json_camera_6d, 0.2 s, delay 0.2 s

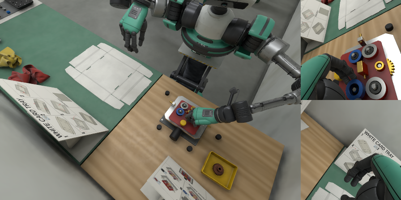R -49 -206 580, -3 49 87, -54 73 -42, 23, tips 15 28 124, 24 66 126, 6 66 125, -10 40 66, -21 39 60. L 213 95 710, -2 49 87, 96 26 -12, 33, tips 15 -22 124, 24 -70 126, 6 -69 125, -10 -42 56, -22 -42 51. Base. Camera 766, 3 -49 -87
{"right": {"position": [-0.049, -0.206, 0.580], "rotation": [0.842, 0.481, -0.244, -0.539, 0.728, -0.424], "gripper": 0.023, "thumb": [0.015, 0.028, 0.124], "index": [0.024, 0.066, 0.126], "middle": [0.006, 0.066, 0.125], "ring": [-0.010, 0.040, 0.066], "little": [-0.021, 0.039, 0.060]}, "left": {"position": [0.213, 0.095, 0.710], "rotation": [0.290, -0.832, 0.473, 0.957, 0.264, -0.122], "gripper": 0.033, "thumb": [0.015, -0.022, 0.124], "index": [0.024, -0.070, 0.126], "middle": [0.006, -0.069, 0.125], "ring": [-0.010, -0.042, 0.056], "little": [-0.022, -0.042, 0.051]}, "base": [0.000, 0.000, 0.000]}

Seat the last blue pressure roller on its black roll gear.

{"right": {"position": [-0.049, -0.206, 0.580], "rotation": [0.842, 0.481, -0.244, -0.539, 0.728, -0.424], "gripper": 0.023, "thumb": [0.015, 0.028, 0.124], "index": [0.024, 0.066, 0.126], "middle": [0.006, 0.066, 0.125], "ring": [-0.010, 0.040, 0.066], "little": [-0.021, 0.038, 0.059]}, "left": {"position": [0.212, 0.099, 0.718], "rotation": [0.290, -0.832, 0.473, 0.957, 0.264, -0.122], "gripper": 0.018, "thumb": [0.016, -0.034, 0.121], "index": [0.023, -0.062, 0.124], "middle": [0.006, -0.064, 0.123], "ring": [-0.010, -0.042, 0.057], "little": [-0.021, -0.042, 0.051]}, "base": [0.000, 0.000, 0.000]}
